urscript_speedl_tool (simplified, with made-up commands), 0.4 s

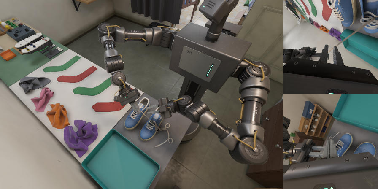R -46 656 333, 48 65 -58, -85 51 -14, 0. L 13 689 356, -91 41 7, 17 50 -85, 17. Base. Camera 920, -4 83 56, 100 4 0

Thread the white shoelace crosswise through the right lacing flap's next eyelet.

right: speedl(in_tool([0.000, 0.000, 0.000, 0.00, 0.00, 0.00]), a=5)
right: rq_move(254)
left: speedl(in_tool([0.000, -0.003, 0.001, 0.01, -0.01, 0.01]), a=5)
left: rq_move(216)
set_base([0.000, 0.000, 0.000])
